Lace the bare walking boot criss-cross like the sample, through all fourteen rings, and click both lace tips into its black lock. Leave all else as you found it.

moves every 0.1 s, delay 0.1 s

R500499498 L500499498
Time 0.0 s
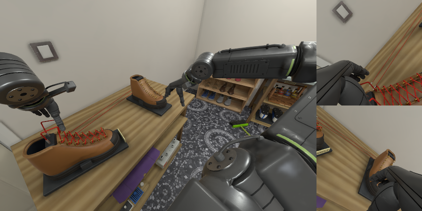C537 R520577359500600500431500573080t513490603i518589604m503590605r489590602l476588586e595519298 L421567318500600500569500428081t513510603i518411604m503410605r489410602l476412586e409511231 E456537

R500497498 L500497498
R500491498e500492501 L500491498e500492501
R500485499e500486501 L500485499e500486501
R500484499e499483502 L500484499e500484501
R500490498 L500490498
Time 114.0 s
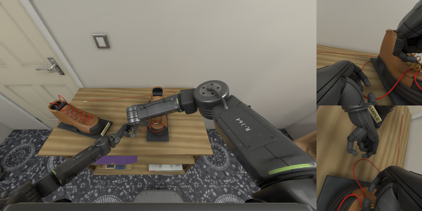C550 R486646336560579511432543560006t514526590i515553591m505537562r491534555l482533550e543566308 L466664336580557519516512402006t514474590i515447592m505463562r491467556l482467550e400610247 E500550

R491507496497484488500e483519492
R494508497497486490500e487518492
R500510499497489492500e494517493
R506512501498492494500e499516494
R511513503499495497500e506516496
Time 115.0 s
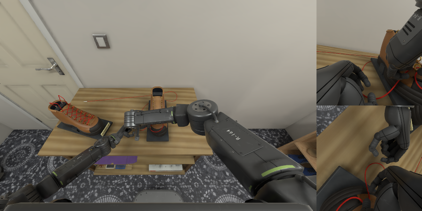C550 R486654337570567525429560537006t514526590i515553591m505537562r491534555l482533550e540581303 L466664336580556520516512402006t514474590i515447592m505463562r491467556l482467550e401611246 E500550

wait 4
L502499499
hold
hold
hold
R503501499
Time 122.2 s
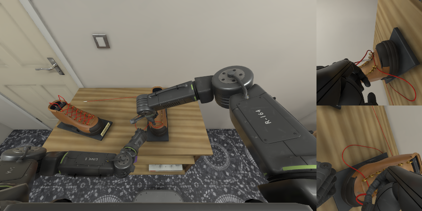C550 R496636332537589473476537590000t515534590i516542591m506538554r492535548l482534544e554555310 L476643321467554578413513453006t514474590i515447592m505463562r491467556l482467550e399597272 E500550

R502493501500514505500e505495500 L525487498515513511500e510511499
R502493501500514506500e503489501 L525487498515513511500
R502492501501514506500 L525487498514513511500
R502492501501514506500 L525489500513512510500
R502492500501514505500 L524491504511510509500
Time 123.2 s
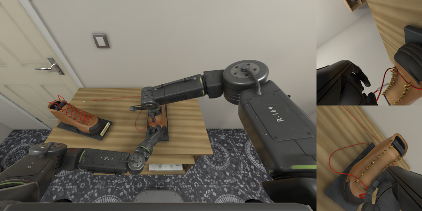C550 R497630333509593465507534594000t515534590i516542591m506538554r492535548l482534544e559551310 L497634326483517597401500483006t514474590i515447592m505463562r491467556l482467550e410602278 E500550

R501497499500505502500 L508501508
R501498499500503501500
hold
hold
hold
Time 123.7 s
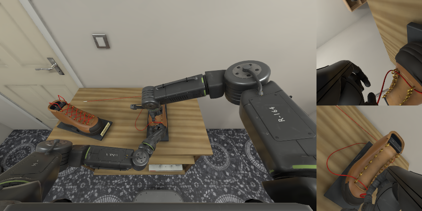C550 R497630333505594465512534593000t515534590i516542591m506538554r492535548l482534544e560551310 L500635329484517597401500483006t514474590i515447592m505463562r491467556l482467550e413603280 E500550

hold
R503499499499501500500 L503498498
R507499498499503500500 L506498497499501499500
R510498498498504499500e503497500 L509497496499502498500
R512498498498505499500e505492499 L511497496499502497500
R514497499497506499500e505489499 L512497495500503497500
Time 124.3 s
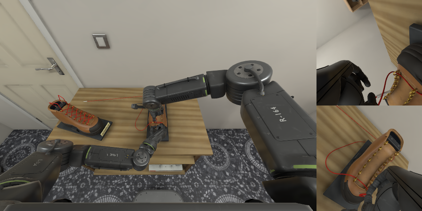C550 R498630333505593464515535592000t515534590i516542591m506538554r492535548l482534544e562551310 L501635328485518597401501484006t514474590i515447592m505463562r491467556l482467550e414603280 E500550

R516497499497507499500e507492499 L512497495500503497500
R516497499496508498500e506492499 L513495496500503497500
R516498498495509498500 L514496497499503496500
R516498498495510498500e504493499 L515497497499503496500
R515498498494512497500e501491499 L515497498499503496500
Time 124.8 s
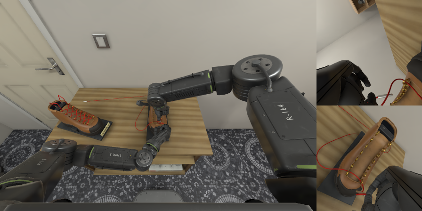C550 R505629333502591458526540588000t515534590i516542591m506538554r492535548l482534544e564547309 L507633327490519598401506489006t514474590i515447592m505463562r491467556l482467550e417604281 E500550

R514498498493513497500e498494500 L514497499499503496500
R512497497493514497500e499497500 L513497500499503497500
R511498496493515497500e498496500 L511498501500502497500
R510498496493514497500e496494500 L510498501500502498500
R508498497494512497500e496495500 L508498500500502498500
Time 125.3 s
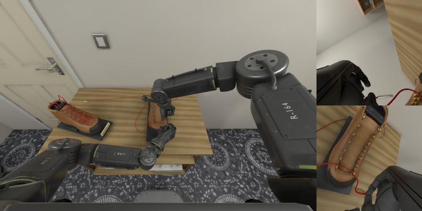C550 R511628332496586449544547576000t515534590i516542591m506538554r492535548l482534544e565544309 L513632327495521598401511493006t514474590i515447592m505463562r491467556l482467550e420605282 E500550

R506499498495510498500 L507498500500502498500
R504499498496508498500 L505499500
R503500498497505499500 L503499500500501499500
R502499498
L501499499
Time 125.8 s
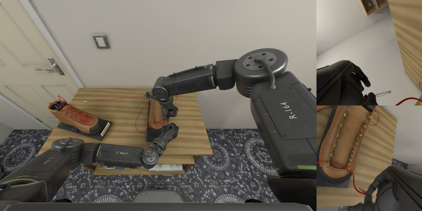C550 R513628331491582444557551565000t515534590i516542591m506538554r492535548l482534544e564544309 L516632327498522598401514495006t514474590i515447592m505463562r491467556l482467550e422605283 E500550

hold
hold
hold
hold
hold
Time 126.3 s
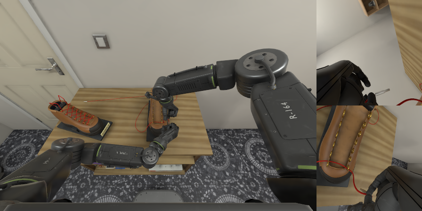C550 R513628331491582443557551565000t515534590i516542591m506538554r492535548l482534544e564544309 L516632327498522598401514495006t514474590i515447592m505463562r491467556l482467550e422605283 E500550

L499500499
hold
hold
hold
L500500502500500504500
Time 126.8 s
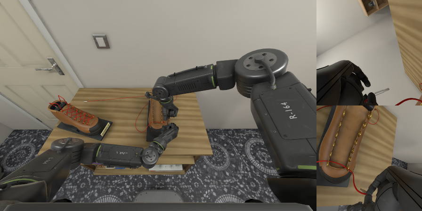C550 R513628331491582443557551565000t515534590i516542591m506538554r492535548l482534544e564544309 L516632327498522598401514495006t514474590i515447592m505463562r491467556l482467550e422605283 E500550

L500502506501500508500
L500503510502500512500
L500503511503500514500
L500502509503499513500
L500501506502499510500
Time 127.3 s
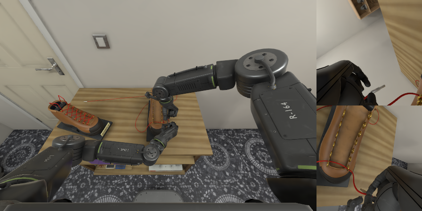C550 R513628331491582443557551565000t515534590i516542591m506538554r492535548l482534544e564544309 L516633331496519598400502495006t514474590i515447592m505463562r491467556l482467550e423604285 E500550

L500501503
hold
hold
hold
Lt500496501i500505500
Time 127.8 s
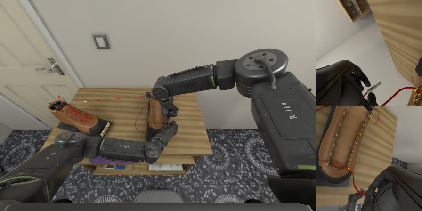C550 R513628330491582443557551565000t515534590i516542591m506538554r492535548l482534544e564544309 L516634333493517598400493494006t514474590i515447592m505463562r491467556l482467550e424603287 E500550

hold
Lt500496500i500506499
Lt500497500i501506500
Lt500497500i501505500
Lt500502500i500501500
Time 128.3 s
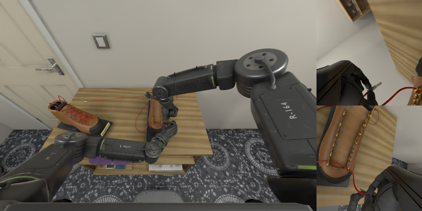C550 R513628330491582443557551565000t515534590i516542591m506538554r492535548l482534544e564544309 L516634333493517598400493494000t514470591i515453592m505463562r491467556l482467550e424603287 E500550

Lt501499498i501502498m500500499r500499499
Lt501497497i501503497m500500497r500500497l501500498
hold
Lt500496498i500504498m500500497
Lt500496499m500500497r500500498l501500498
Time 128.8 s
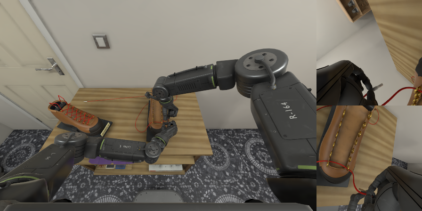C550 R513628330491582443557551565000t515534590i516542591m506538554r492535548l482534544e564544309 L516634333493517598400493494000t515469590i517455591m505463560r491467553l482467548e424603287 E500550

Lr500500498
Lm500500497r500500498l500500498
Lr500500498
Rt501503499i501496498m500499501l500500501
Rt500499499i500502499m500500502r500499502l500500502 Lm500500498r500499498l500499499
Rt500494500i499508500m500499506r500499503l500499503
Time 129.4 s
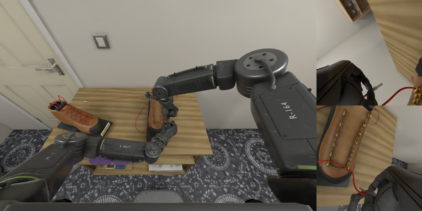C550 R513628330491582443557551565000t515534590i516542591m506538554r492535548l482534544e564544309 L516634333493517598400493494000t515469590i516455592m505463556r492467550l482467545e424603287 E500550

Rt499493500i498510500m500499507r500499506l501499505
Rt500493501i498509501
Rt500496500i499504500r500500504l501499502 Lr500499499l500499499
Rt500499500i500501500l500500501
Rl500500501
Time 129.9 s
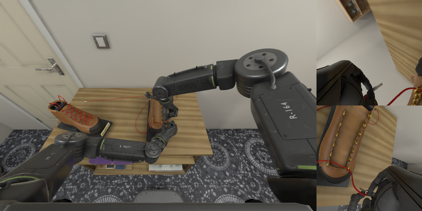C550 R513628330491582443557551565006t514526590i515553592m506536562r492534555l482533549e564544309 L516634333493517598400493494000t515469590i516455592m506463554r492466549l482466544e424603287 E500550

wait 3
R501497501 L499501497
R501495502 L498502495
R501493504501500500500 L494503492499499499500
R501492504e498492499 L490504491497498497500e493501497
R502491505503499501500e499490499 L485505492495496495500
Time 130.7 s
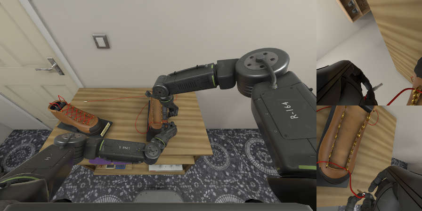C550 R513627331491582444557551565006t514526590i515553592m506536562r492534556l482533550e564543309 L515635331493517598400493494000t515469590i516455592m506463554r492465548l482465544e424603286 E500550

R503491505504498501500 L480505493493493492500
R505492506506496502500 L475504494490491489500
R506494505508495503500 L473503495488490487500
R507494505510494504500 L474502496487490486500
R508495504511493504500 L476501497486492486500
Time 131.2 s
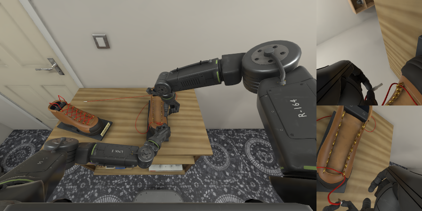C550 R515623335491586449553547570006t514526590i515553592m506536562r492534556l482533550e566539308 L506637329486531594401505484000t515469590i516455592m506463554r492465548l482465544e417604282 E500550

R508496504512492504500 L480501498486494485500
R507497504513492505500 L484499500485496484500
R506498504513492506500 L486499501485498484500
R505499504512492506500 L487499501485499484500e481488496
R504501503511491507500 L487499501485499484500e481487495
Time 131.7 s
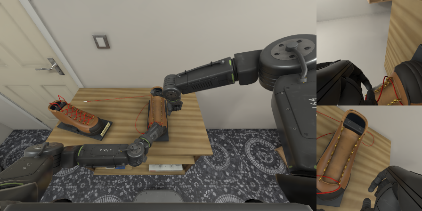C550 R518622338490593465541536584006t514526590i515553592m506536562r492534556l482533550e574535306 L497638328488555583407522472000t515469590i516455592m506463554r492465548l482465544e407601277 E500550

R501502502510491508500 L487499501485498484500e481487494
R499504502509491509500 L486499501485498483500e482488492
R498506502508490510500 L486499501486498483500
R497507501507490511500 L486499501486499483500
R496507502507490511500 L487499501485499484500
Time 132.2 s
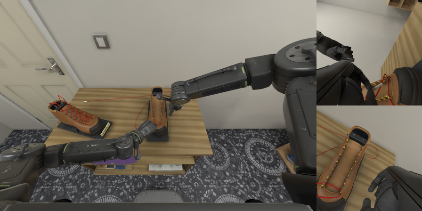C550 R518624340482596478524526593006t514526590i515553592m506536562r492534556l482533550e581536304 L491639329503574567415538463000t515469590i516455592m506463554r492465548l482465544e399596274 E500550

R496507501507490511500 L487500501485499484500
R495507501507490511500 L487500502485498484500
R496507501507490511500 L487501502485497484500
R496508502507490511500 L488501503485496485500
R496508502508490511500 L490502504485494488500
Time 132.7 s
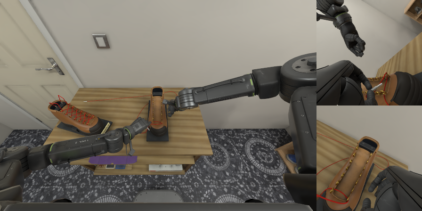C550 R516627341469594484505519598006t514526590i515553592m506536562r492534556l482533550e589543301 L486639329522585548427547450000t514469590i516455592m506463554r492465548l482465544e392592269 E500550

R496508502508491511500 L493504505485491491500
R495508502508491510500 L495505507485488493500
R495508501507492509500 L497506507485486495500
R494508501508493508500 L497506508484485496500
R493507500508494507500 L497507508484485496500
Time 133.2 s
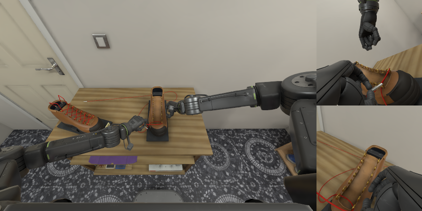C550 R513631343457590489488506599006t514526590i515553592m506536562r492534556l482533550e595552298 L483641332529590531443543430000t514469590i516455592m506463554r492465548l482465544e392591270 E500550

R492508499509497504500 L498507508484485496500e508498514
R490508498510500501500 L498506508484485496500
R488507498511503497500 L497506507484485497500
R486507497511505495500 L497506507484485497500
R485507496512507494500 L497507508484485496500
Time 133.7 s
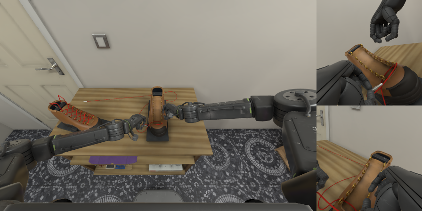C550 R509634343454589500484492598006t514526590i515553592m506536562r492534556l482533550e596564296 L481645335529595514464525410000t514469590i516455592m506463554r492465548l482465544e395590275 E500550

R486507496512508494500 L497507508484485496500
R486508497511508494500 L497507508484485496500
R487509497510507495500 L497506508485485497500
R488511497508505496500e479514506 L499506508486486497500
R489512498506504497500e481512505 L501507507487487497500
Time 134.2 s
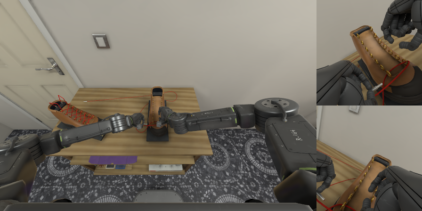C550 R503638343464591520494477597006t514526590i515553592m506536562r492534556l482533550e589574298 L480648338534594498487502401000t514469590i516455592m506463554r492465548l482465544e399591279 E500550

R491513499 L505508507490490498500
R492513499502502499500 L509508506493494499500
R495512500501501499500 L512507505497497499500
R496511499 L513506504
R497508499 L511505503
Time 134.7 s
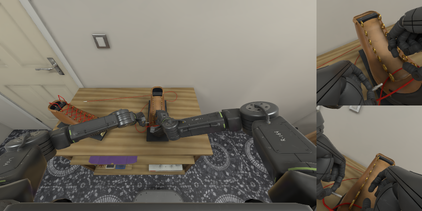C550 R499644343467591526497471596006t514526590i515553592m506536562r492534556l482533550e582579299 L483652341537592489501487401000t514469590i516455592m506463554r492465548l482465544e404593283 E500550

R497505499 L508503502
hold
hold
Lt501497499r500499500
hold
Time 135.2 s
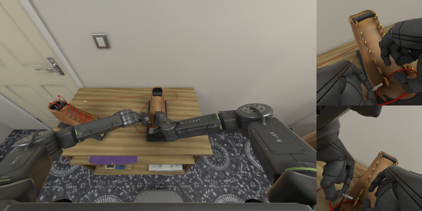C550 R498647343468591526497471596006t514526590i515553592m506536562r492534556l482533550e580581299 L486654343538592489501488401000t514469590i516455592m506463554r492465548l482465544e407594284 E500550

R501500499
L501500499
R500501499 L502500499i501505497
R499503499 L504500499
R499505499500501499500 L505499500
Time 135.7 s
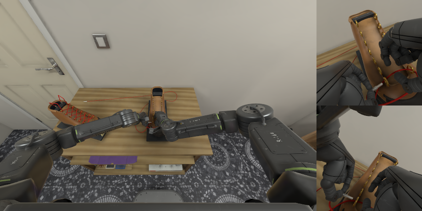C550 R498647343468591526497471596006t514526590i515553592m506536562r492534556l482533550e580581299 L486654343538592489501488401000t515469590i516456592m506463554r492464548l482465544e407594284 E500550

R499506499 L507499500
R499507499500502499500 L508498500
R498507499501502499500 L509498499
R498507499 L509497499
R499507499500501499500 L509497499
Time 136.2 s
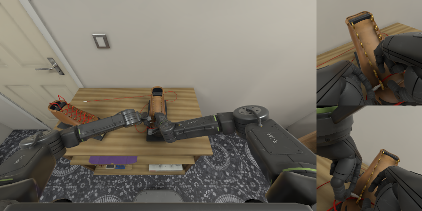C550 R497650343469591527498471596006t514526590i515553592m506536562r492534556l482533550e578584299 L489653343538592489501488401000t515469590i516456591m506463554r492464548l482465544e409595285 E500550

R499505500500501499500 L507498499
R499503499 L505499499
R500501499 L503499499
hold
hold
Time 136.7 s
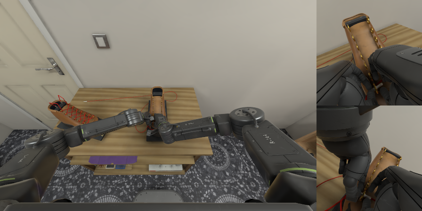C550 R496652343471592527499471596006t514526590i515553592m506536562r492534556l482533550e577585298 L492653343538592489501488401000t515469590i516456591m506463554r492464548l482465544e411596286 E500550

hold
R500500499t500504500i500495500
R500501500
Ri500495500e497497502
Rt500502500i500495500
Rt500502500i500495500
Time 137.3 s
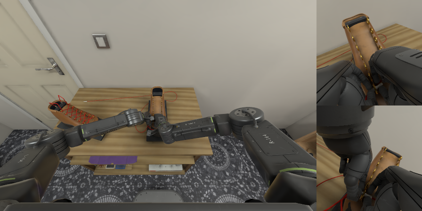C550 R496653344471592527499471596000t514530590i515548592m506536562r492534556l482533550e576585299 L492653343538592489501488401000t515469590i516456591m506463554r492464548l482465544e411596286 E500550

Rt501503500i501495500
Rt500501500
Rt501501498i501498498r500500499l500500499 Lt500497499i501503498
Rt501503498i501497497m500500498r500500497l500500498 Lt500499500i500501500
Rm500500497 Lt500501500i500499500
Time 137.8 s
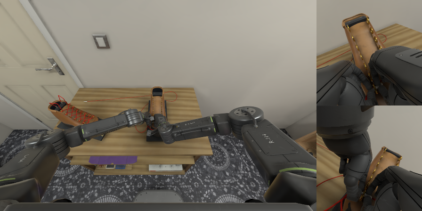C550 R496653344471592527499471596000t515531590i516544592m506536562r492534555l482533550e576585299 L492653343538592489501488401000t515469590i516456591m506463554r492464548l482465544e411596286 E500550

Rt500505498i500496498l501500498 Lt500502500
Rm500500497r500500498l501500498 Lt500503500i500498500
Rr500500498 Lt500503500i499497500
Rm500500497r500500498l500500498 Lt500504500i499493500m500500501r500500501l500500501
Rr500500498l500500498 Lt500502500m500501504r500500503
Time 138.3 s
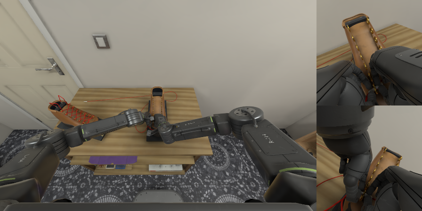C550 R496653344471592527499471596000t514531590i516543591m506536557r492534552l483533547e576585299 L492653343538592489501488401002t515473591i515453592m506463554r492464548l482465544e411596286 E500550

Lm500501506r500502505l501502503
Rm500501498r500501498l500501499 Lm500500505l501502503
Li500499500m500499504r500500502l500501502
Lr500500502l500500501
Lm500500502l500500501
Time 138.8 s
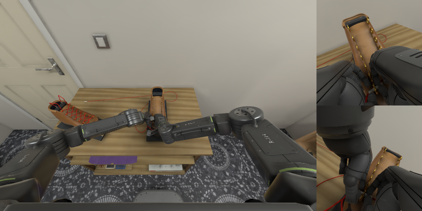C550 R496653344471592527499471596000t514531590i516543591m506537554r492535549l482534545e576585299 L492653343538592489501488401006t515474591i515447592m506463561r492466553l482467547e411596286 E500550

Ll500500501
Lr500500501l500500501
Ll500500501
R501499499500500499500 L500499499l500500501
R502498499500500498500 L498496499l501500502
R504498499500500497500 L496493500499500500500
R506497499500499496500 L493489501497500500500
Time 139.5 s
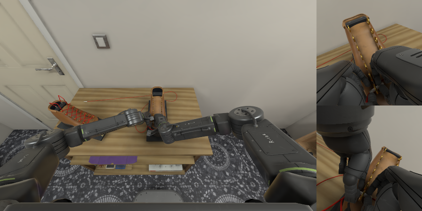C550 R497653344472592527499471596000t514531590i516543591m506537554r492535549l482534545e576585299 L492652343538592489501488401006t515474591i515447592m506464562r492466555l482467550e411596286 E500550

R507496499500498496500 L491487502495500500500
R508496500500495495500 L490486504493500500500e495485509
R507497501499493495500 L491486504491500500500
R506498501499493496500 L492489504492500500500
R505498501499494498500 L495492502494500500500
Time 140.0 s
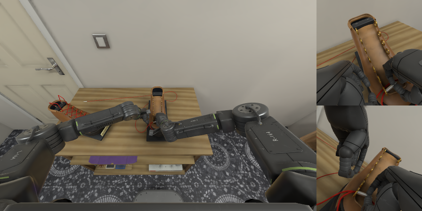C550 R500651344477594525491472596000t514531590i516543591m506537554r492535549l482534545e578581300 L488647344538590480501478402006t515474591i515447592m506464562r492466555l483467550e409591288 E500550

L497495501
hold
hold
hold
R501498501
R502497502
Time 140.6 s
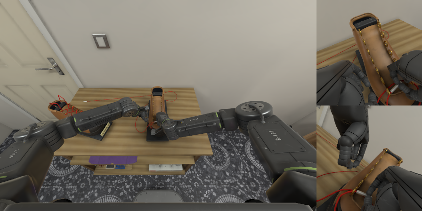C550 R501651344477594524486473595000t514531590i516543591m506537554r492535549l482534545e580579300 L486645345538590477501474403006t515474591i515447592m506464562r492466555l483467550e408589289 E500550

R502496503
R503495503
R503495504
R503495504
R502496503t502504498i501497499r499501499l500501499
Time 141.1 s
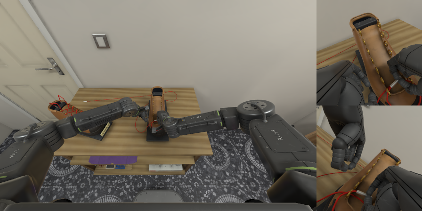C550 R502650346477594524486473595000t514531590i516543591m506537554r492535549l482534545e580578300 L486645345538590477501474403006t515474591i515447592m506464562r492466555l483467550e408589289 E500550

R502497502
hold
hold
hold
R500501499
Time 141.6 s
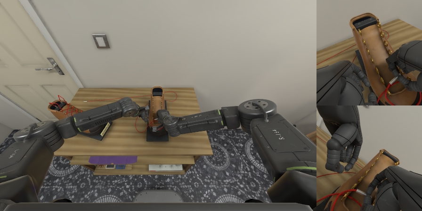C550 R502649347477594524486473595000t515531590i517543592m506537554r491536548l482535544e581578300 L486645345538590477501474403006t515474591i515447592m506464562r492466555l483467550e408589289 E500550

R501502498
R501503498
R502502498
R503500500
R503498501
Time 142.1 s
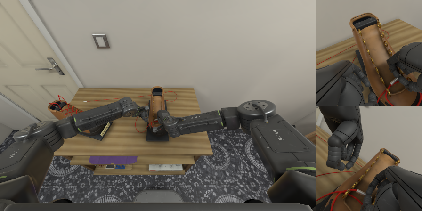C550 R503650347477594524486473595000t515531590i517543592m506537554r491536548l482535544e581578300 L486645345538590477501474403006t515474591i515447592m506464562r492466555l483467550e408589289 E500550

R503497502
R502497501
R502498500e499495502
Re498496502
hold
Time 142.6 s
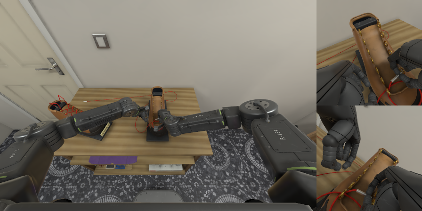C550 R504649348477594524486473595000t515531590i517543592m506537554r491536548l482535544e582577300 L486645345538590477501474403006t515474591i515447592m506464562r492466555l483467550e408589289 E500550

R500499499500500499500
hold
hold
R501499500
R503499501
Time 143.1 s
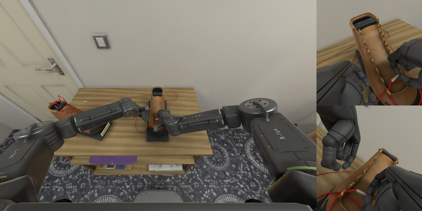C550 R504649348478595524486473595000t515531590i517543592m506537554r491536548l482535544e581577301 L486646345538590477501474403006t515474591i515447592m506464562r492466555l483467550e408589289 E500550

R504498502
R505498502
R505497502
R505497502
R504497502
